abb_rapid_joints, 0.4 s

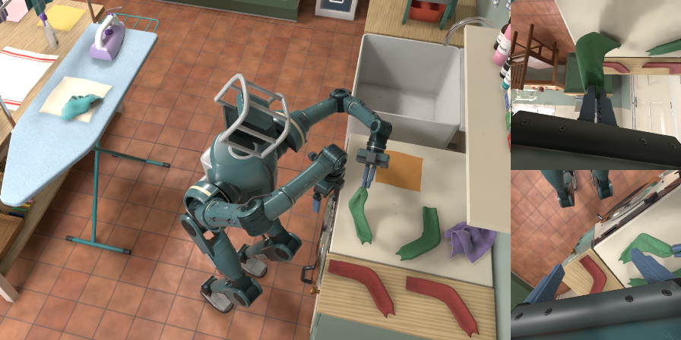R joints 132 8 -92 86 -49 97 -101, 351 35 1105, 0 0 -100, 0 100 0, 110. L joints 46 79 -25 118 124 -66 133, 408 228 1015, 27 -77 -58, 96 23 15, 5. Torso joints 283. Base. Camera 739 -856 2458, -37 49 -79, 79 61 0
T_ROB_R: MoveAbsJ [132.2,8.2,-92.3,85.7,-48.5,96.6,-100.8], vmax, fine, tool0;
T_ROB_R: g_MoveTo 110.0;
T_ROB_L: MoveAbsJ [45.6,78.6,-25.4,117.7,123.9,-66.4,133.2], vmax, fine, tool0;
T_ROB_L: g_MoveTo 5.2;
Set_torso [282.6];
Set_base [0.0,0.0,0.0];

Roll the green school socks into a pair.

T_ROB_L: MoveAbsJ [62.9,63.9,-27.9,109.2,116.2,-79.4,131.6], vmax, fine, tool0;
T_ROB_L: g_MoveTo 5.4;
Set_base [0.0,-0.1,0.0];
